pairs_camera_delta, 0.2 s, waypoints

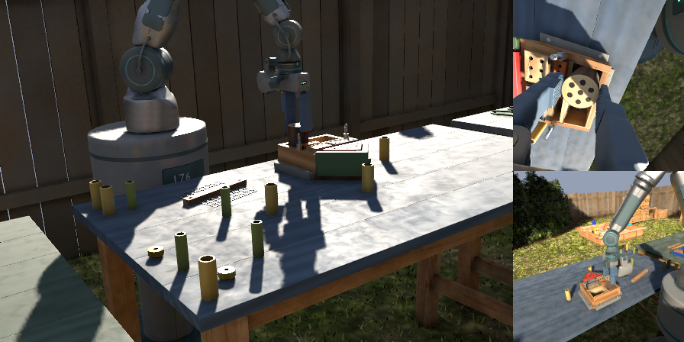R 99 -126 1566, 6 96 29, -55 -21 81, 55. Base. Camera 1191, -5 -96 -28

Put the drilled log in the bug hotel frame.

position x=+1 y=+4 z=+1 rotation rx=-0.1 ry=+0.2 rz=-0.6 grip=-10 | base forward=+0 left=+0 turn_left=+0.0
